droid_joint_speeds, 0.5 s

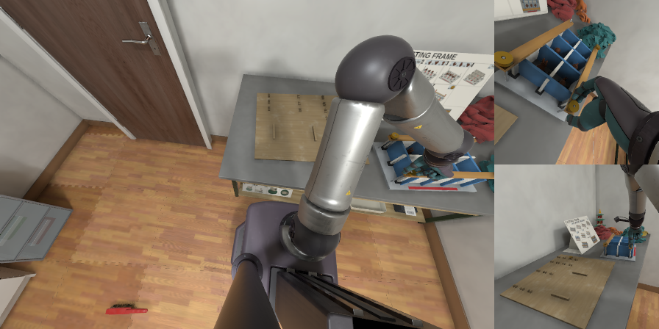R joints -1 37 -68 111 44 25 -7, 333 -405 119, -1 2 -100, 16 -99 -2, 34, tips 15 22 125, 23 71 125, 7 72 126, -10 41 63, -22 39 56. Torso joints 606. Base. Camera 3 162 671, 44 6 -90, 14 -99 0

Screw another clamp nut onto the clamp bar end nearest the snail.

[1.27, -0.27, 1.16, -0.09, 0.55, 0.33, -1.99, 0.64, 0.000, 0.000, 0.000, 0.000, 0.000, 0.000, 0.000, 0.000, 0.000, 0.000, -0.003, 0.003, 0.001, 0.000, 0.006, 0.002, 0.000, 0.000, 0.000]
